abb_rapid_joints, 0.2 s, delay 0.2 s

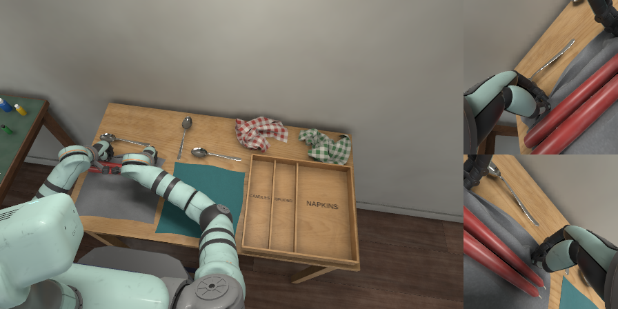R joints 51 5 -56 78 35 -98 99, 494 70 12, 1 0 -100, 100 0 1, 0, tips 11 36 103, 18 43 105, 4 46 104. L joints 17 23 -14 106 36 -87 50, 494 225 12, 3 0 -100, -100 0 -3, 0, tips 13 -35 103, 17 -47 105, 4 -44 104. Torso joints 269. Base. Camera 56 -245 985, 47 3 -88, 13 -99 3
T_ROB_R: MoveAbsJ [51.0,4.5,-56.3,77.9,35.4,-97.9,98.6], vmax, fine, tool0;
T_ROB_R: g_MoveTo 0.0;
T_ROB_R: Set_thumb [11.3,35.8,103.4];
T_ROB_R: Set_index [17.6,42.6,104.6];
T_ROB_R: Set_middle [3.6,45.5,104.4];
T_ROB_L: MoveAbsJ [17.0,23.2,-14.3,106.0,36.3,-87.5,50.3], vmax, fine, tool0;
T_ROB_L: g_MoveTo 0.0;
T_ROB_L: Set_thumb [13.2,-35.2,103.3];
T_ROB_L: Set_index [17.1,-46.6,104.8];
T_ROB_L: Set_middle [3.7,-43.8,103.7];
Set_torso [268.8];
Set_base [0.0,0.0,0.0];

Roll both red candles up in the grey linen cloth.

T_ROB_R: MoveAbsJ [50.8,4.6,-56.0,78.4,35.7,-98.6,98.6], vmax, fine, tool0;
T_ROB_R: Set_thumb [12.4,34.0,104.1];
T_ROB_R: Set_index [17.7,44.1,105.0];
T_ROB_R: Set_middle [3.6,46.6,105.0];
T_ROB_L: MoveAbsJ [17.0,23.2,-14.0,106.6,36.9,-88.6,50.6], vmax, fine, tool0;
T_ROB_L: Set_thumb [16.4,-60.2,89.7];
T_ROB_L: Set_index [16.8,-29.2,96.1];
T_ROB_L: Set_middle [4.2,-37.3,100.1];
